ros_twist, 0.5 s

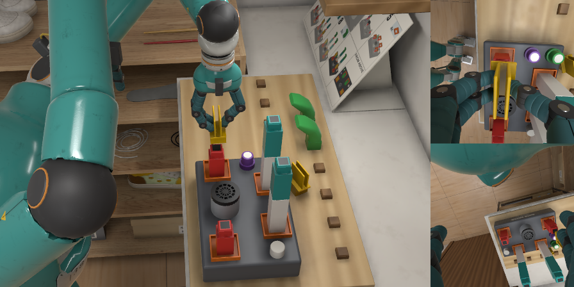R 216 44 400, 0 0 -100, 0 100 0, 126, tips 0 -75 146, 12 74 147, -12 74 147. L 372 244 217, -1 0 -100, 98 22 -1, 9, tips 0 13 145, 12 -13 146, -12 -13 146. Base. Camera 495 -622 1030, -10 70 -71, 99 14 0

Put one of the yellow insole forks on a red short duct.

right_twist: {linear: {x: 0.000, y: 0.000, z: 0.000}, angular: {x: 0.00, y: 0.00, z: 0.00}}
right_gripper: {position: 0.126}
right_thumb: {thumb_x: 0.000, thumb_y: 0.000, thumb_z: 0.000}
right_index: {index_x: 0.000, index_y: 0.000, index_z: 0.000}
right_middle: {middle_x: 0.000, middle_y: 0.000, middle_z: 0.000}
left_twist: {linear: {x: -0.004, y: -0.010, z: -0.013}, angular: {x: 0.00, y: 0.00, z: -0.01}}
left_gripper: {position: 0.000}
left_thumb: {thumb_x: 0.000, thumb_y: 0.000, thumb_z: 0.000}
left_index: {index_x: 0.000, index_y: 0.000, index_z: 0.000}
left_middle: {middle_x: 0.000, middle_y: 0.000, middle_z: 0.000}
cmd_vel: {linear: {x: 0.000, y: 0.000}, angular: {z: 0.000}}
